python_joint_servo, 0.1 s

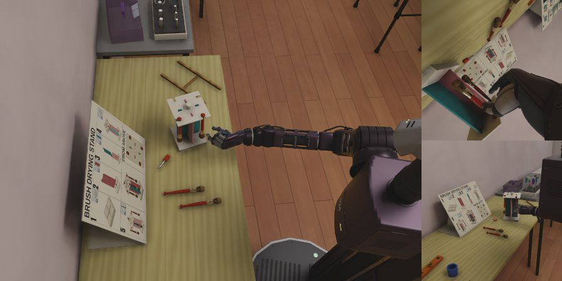R joints -12 34 2 92 -19 16 -40, 498 -344 124, 91 -42 2, 42 90 -3, 12, tips 13 22 104, 13 57 105, 5 37 62, -8 34 55, -18 32 50. Torso joints 750. Base. Camera 440 399 1240, 4 -53 -84, -99 -16 5
arm.servo_j([-0.213, 0.595, 0.034, 1.602, -0.331, 0.273, -0.704])
arm.gripper.move(0.012)
arm.move_thumb(0.013, 0.022, 0.104)
arm.move_index(0.013, 0.057, 0.105)
arm.move_middle(0.005, 0.037, 0.062)
arm.move_ring(-0.008, 0.034, 0.055)
arm.move_little(-0.018, 0.032, 0.050)
torso.move(0.750)
base.move(0.000, 0.000, 0.000)

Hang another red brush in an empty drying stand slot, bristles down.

arm.servo_j([-0.213, 0.594, 0.032, 1.607, -0.333, 0.269, -0.705])
arm.move_index(0.012, 0.057, 0.105)
base.move(0.000, 0.004, 0.006)
